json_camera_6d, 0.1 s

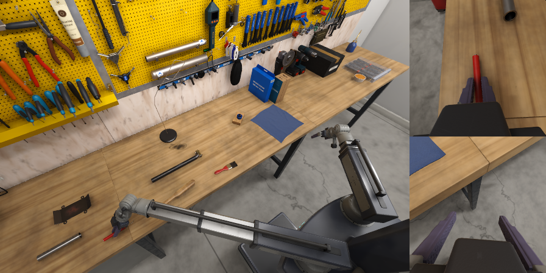R 799 7 1301, 8 19 98, 99 8 -10, 80. L -444 475 925, -47 77 44, -55 -64 53, 13. Camera 1930, -1 -63 -78
{"right": {"position": [0.799, 0.007, 1.301], "rotation": [0.099, -0.979, 0.178, 0.992, 0.083, -0.095], "gripper": 0.080}, "left": {"position": [-0.444, 0.475, 0.925], "rotation": [-0.690, -0.005, -0.724, -0.554, -0.639, 0.533], "gripper": 0.013}}

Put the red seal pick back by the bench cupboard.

{"right": {"position": [0.799, 0.009, 1.303], "rotation": [0.099, -0.979, 0.178, 0.992, 0.083, -0.095], "gripper": 0.080}, "left": {"position": [-0.444, 0.477, 0.926], "rotation": [-0.690, -0.005, -0.724, -0.554, -0.639, 0.533], "gripper": 0.000}}
